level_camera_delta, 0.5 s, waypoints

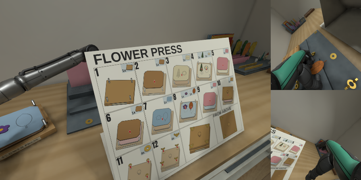R 337 -16 217, 0 90 43, -1 -43 90, 96, tips 15 -12 123, 21 106 124, 4 106 125, -13 107 122, -28 104 102. L -56 305 448, 0 100 0, -91 1 -42, 29, tips 16 -16 107, 16 -78 108, 6 -44 74, -10 -40 66, -22 -39 59. Base. Head -1 13. Camera 321, 0 52 86, 100 0 0

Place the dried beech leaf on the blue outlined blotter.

R500500500 L500503501500500500492t501495500i501505500m500500500r500500500l500500499 B500500500
